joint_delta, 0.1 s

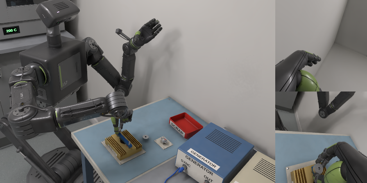R joints 94 46 -84 88 126 -83 -66, 459 -158 73, 1 0 -100, -31 95 -1, 20, tips 16 29 124, 24 64 126, 6 63 126, -10 42 56, -22 42 51. L joints 35 15 1 138 32 -36 70, 418 144 393, 45 -83 33, -49 -53 -69, 96, tips 15 12 123, 21 -106 124, 4 -106 125, -13 -107 122, -28 -104 102. Torso joints 296. Base. Camera 861 -874 756, -35 78 -52, 90 44 5

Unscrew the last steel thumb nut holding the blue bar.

R487430517408521365334485t500502499i500498500m500498500r500500500l500500501 L500500500501500500500500t500500500i500500500m500500500r500500500 B500500500
